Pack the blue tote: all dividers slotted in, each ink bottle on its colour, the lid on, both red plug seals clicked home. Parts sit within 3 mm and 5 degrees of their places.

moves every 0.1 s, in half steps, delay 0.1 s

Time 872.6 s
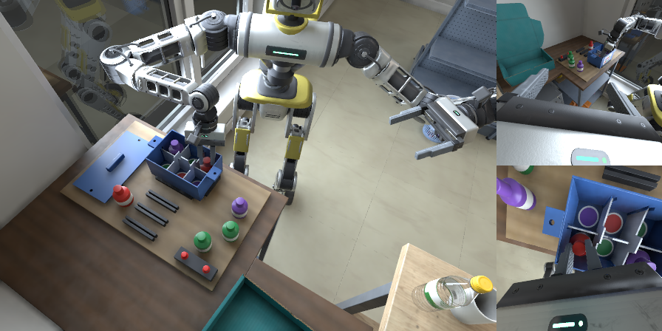C558 R479688368499595470400500505031e416641419 L597630353407532480485517597110e654666412

hold
R500484500
R500454500
R490434496500502500500
R469430487500506500500
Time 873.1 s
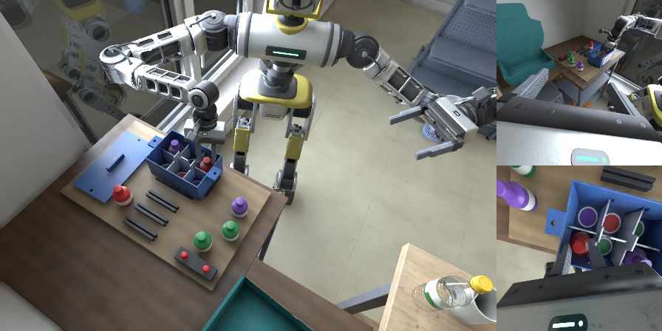C558 R479684368499596470400500506032e416640419 L597630352407532480485517597110e654666412

R441448476500512500515
R415476465498520501500
R400494460498524501500
R397500457498524501500
R397500457496522501500
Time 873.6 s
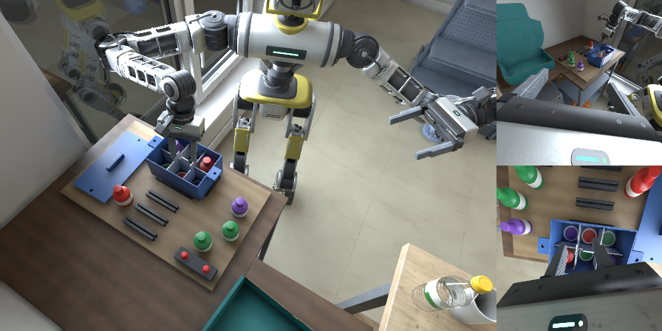C558 R461673361495595470402500519047e413636426 L597630353407532480485517597110e654666412

R398500459496522501500
R398500459498524501500
R398500459498524501500
R402504459497524503500e500496496
R410512463497522503500e502494493
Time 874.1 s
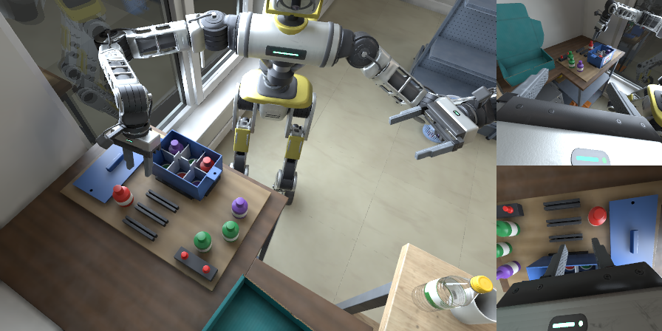C558 R432673350488595471409501540047e411636431 L597630352407532480485517597110e654666412

R433522471498516501500e503502492
R464536484498508501500
R489534494
R497516499
hold
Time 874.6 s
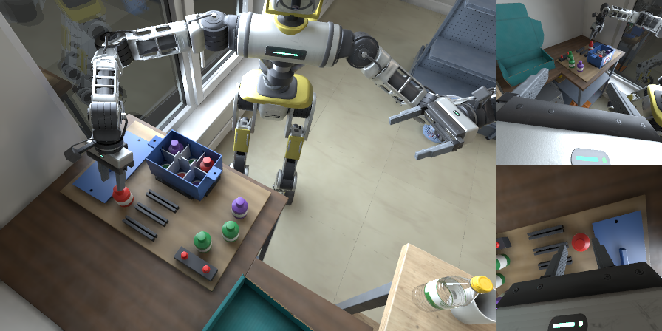C558 R417680343483594471414501551047e412637429 L597630352407532480485517597110e654666412

hold
R504516499
R504534499
R504538499
R502534499
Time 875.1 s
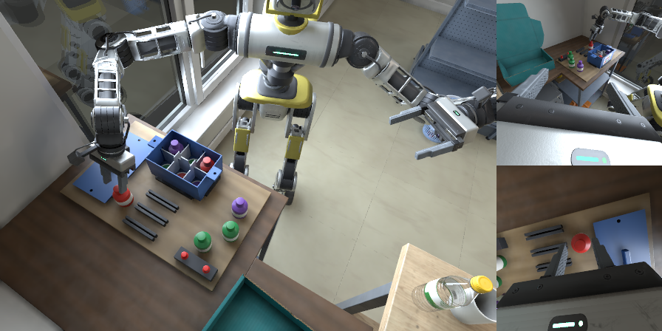C558 R417684343483594471414500551047e412638430 L597630353407532480485517597110e654666412

R500524500
R500514500
R500506500
hold
hold
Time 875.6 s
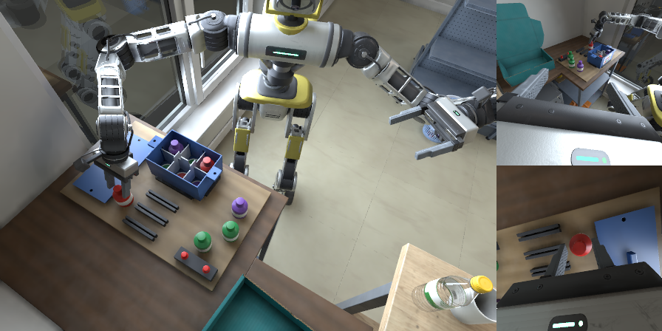C558 R417690343483594471414500551047e412640430 L597630352407532480485517597110e654666412

R500500500500500500467
hold
hold
hold
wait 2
R500478500
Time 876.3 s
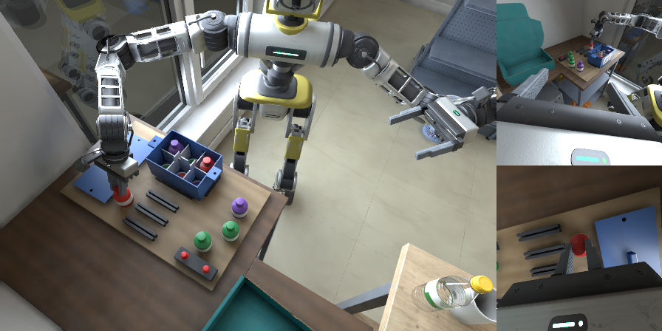C558 R418690343483594471414500551023e412640430 L597630352407532480485517597110e654666412

R500450500
R508424503
R518412508
R534414515500498500500
R550426523500496500500
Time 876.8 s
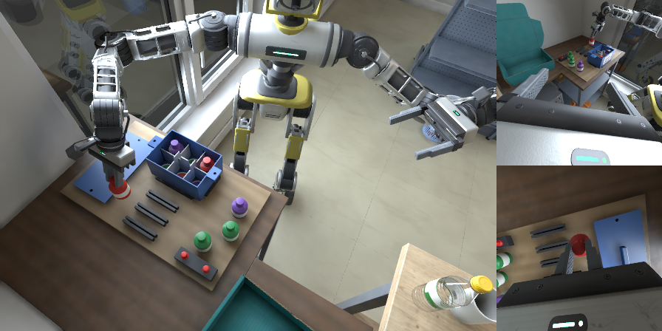C558 R419675344483594471414500551023e412636429 L597630352407532480485517597110e654666412

R567446534501492502500
R578466540502490499500
R583484542502490499500
R585496541502490499500e501494497
R587500541500490500500e503490492
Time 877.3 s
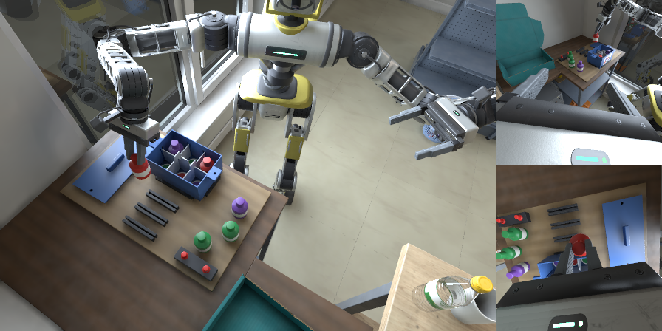C558 R438662353485594470411500545023e412633429 L597630353407532480485517597110e654666412

R583504540500490500500
R562506531
R540506521501498497500
R519504510
hold
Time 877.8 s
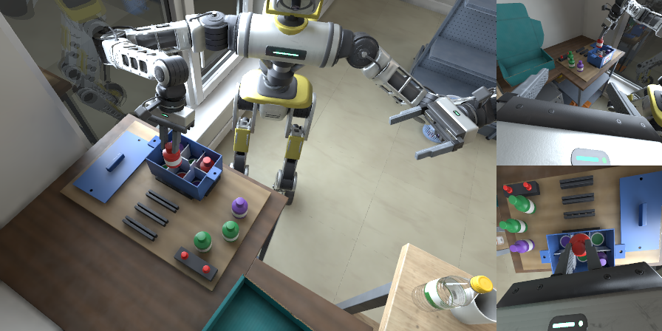C558 R457663362487594469408500539023e413632426 L597630352407532480485517597110e654666412

R500500500
hold
R500502500
R500524500
R502546499
R502560499
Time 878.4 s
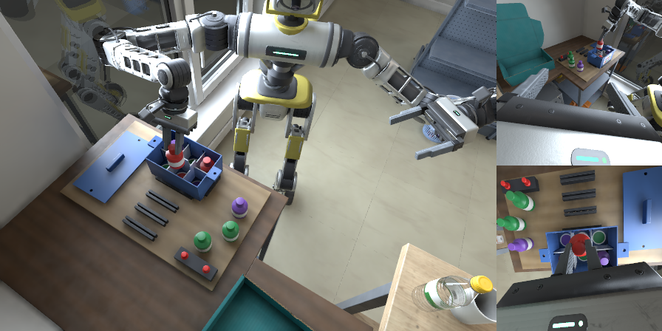C558 R457667363487594469408500539023e413633426 L597630353407532480485517597110e654666412

R500564500
R500566500
R501562502
R501550502
R498536501
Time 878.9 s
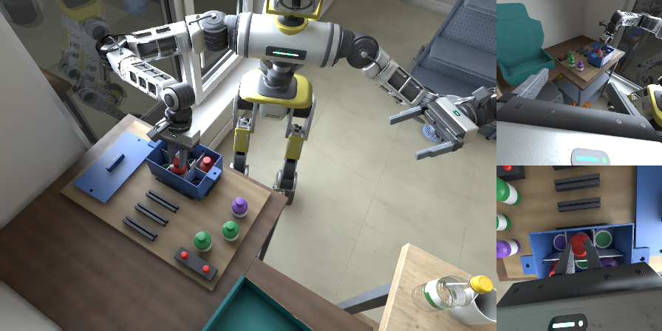C558 R458684363487594469408500539023e412639428 L597630352407532480485517597110e654666412

R500522500
R500514500
hold
R500502500
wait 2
R500502500500500500510
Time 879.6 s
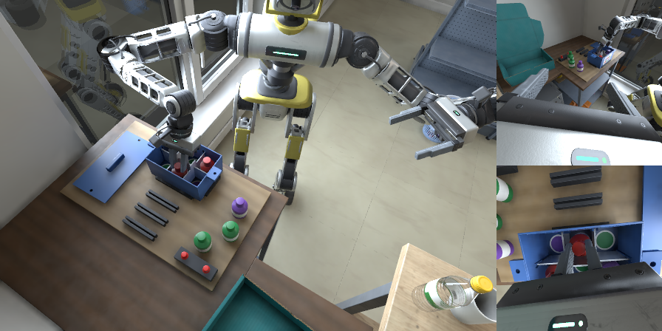C558 R457689363487594469408500539023e412641429 L597630353407532480485517597110e654666412

R500502500500500500508
hold
hold
R500482500
R500454500
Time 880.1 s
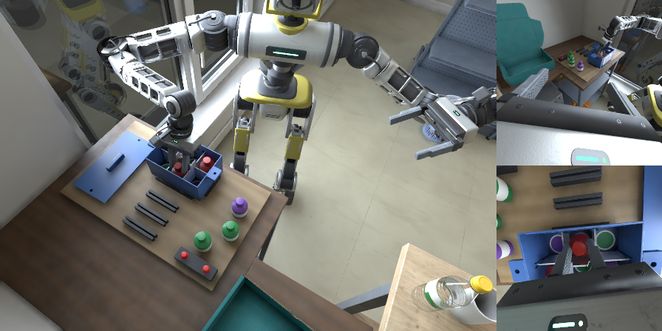C558 R457689363487594469408500539031e412641429 L597630352407532480485517597110e654666412

R510434494500496500500
R528428483500492500500e513472463
R552446469500486500515
R577474455500480500500
R593494446500474500500
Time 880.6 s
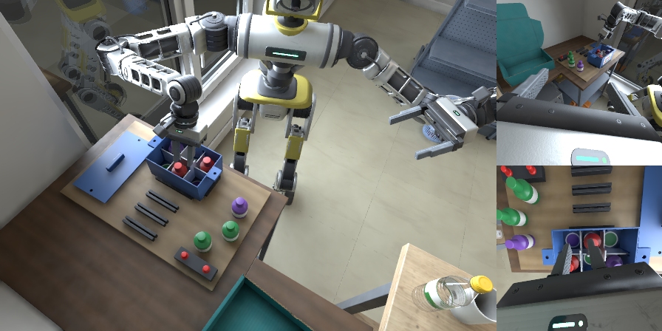C558 R466673358490594468405500531044e415635421 L597630353407532480485517597110e654666411

R598502444500472500500
R598502444500474500500
R596500445500474500500
R593504446500474500500
R587512448499474498500
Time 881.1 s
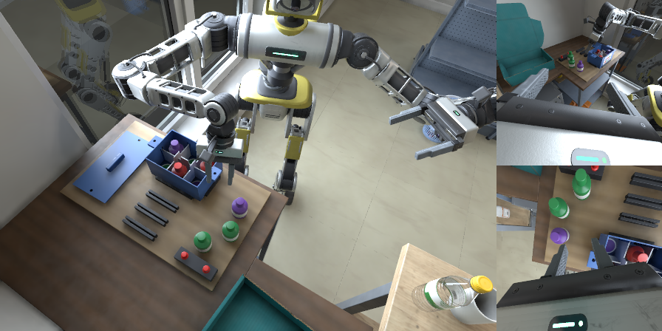C558 R492673342498595467400500506046e432636399 L597630352407532480485517597110e654666411

R564524462499480498500
R533536480
R510534494498498501500
R502518499
hold
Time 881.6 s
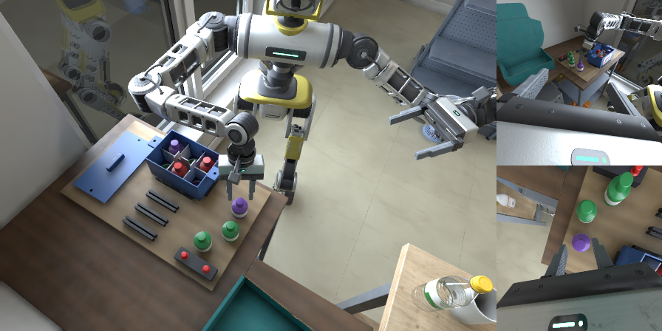C558 R504680335501594467400500495046e443639391 L597630352407532480485517597110e654666411

hold
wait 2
R499516498
R499532498499500498500
R500538500
R500534500
